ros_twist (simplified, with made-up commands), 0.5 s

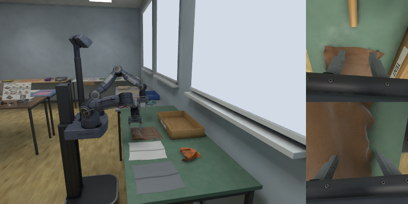R 417 -90 44, 0 0 -100, -100 -2 0, 82. L 514 115 162, 0 -10 -100, 100 2 0, 50. Base. Camera 312 -1622 688, 17 95 -25, 99 -17 0

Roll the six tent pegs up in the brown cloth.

right_twist: {linear: {x: 0.002, y: 0.000, z: -0.020}, angular: {x: 0.00, y: -0.02, z: -0.02}}
right_gripper: {position: 0.079}
left_twist: {linear: {x: 0.000, y: 0.000, z: 0.000}, angular: {x: 0.00, y: 0.00, z: 0.00}}
left_gripper: {position: 0.050}
cmd_vel: {linear: {x: 0.000, y: 0.000}, angular: {z: 0.000}}
